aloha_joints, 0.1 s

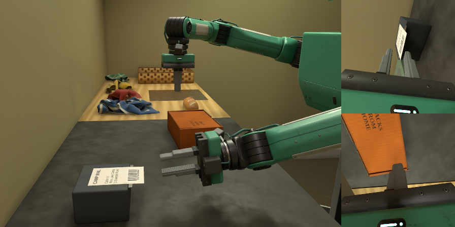R joints 104 14 -96 68 104 -92 -37, 692 -39 180, 0 0 -100, 100 1 0, 0. L joints 96 56 -122 93 -25 -36 37, 799 392 95, 99 -6 -12, -12 1 -99, 25. Torso joints 514. Base. Camera 885 963 382, -16 -95 -28, -99 16 0
[1.683, 0.982, -2.131, 1.616, -0.443, -0.627, 0.650, 0.23, 1.820, 0.243, -1.682, 1.184, 1.810, -1.608, -0.652, 0.00, 0.514, 0.000, 0.000, 0.000]

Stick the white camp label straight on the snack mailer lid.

[1.641, 0.925, -2.105, 1.536, -0.455, -0.613, 0.677, 0.23, 1.820, 0.243, -1.682, 1.184, 1.810, -1.608, -0.652, 0.00, 0.514, 0.000, 0.000, 0.000]
